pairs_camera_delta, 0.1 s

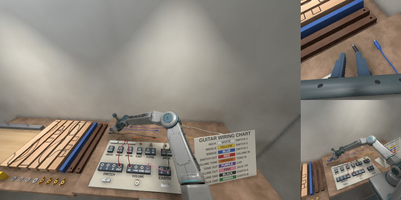R -333 254 872, -68 45 58, 45 -38 81, 21. Base. Camera 769, 0 -85 -53

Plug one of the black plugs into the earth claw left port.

position x=-6 y=+18 z=+21 rotation rx=+6.0 ry=-1.1 rz=-0.1 | base forward=+0 left=+0 turn_left=+0.0
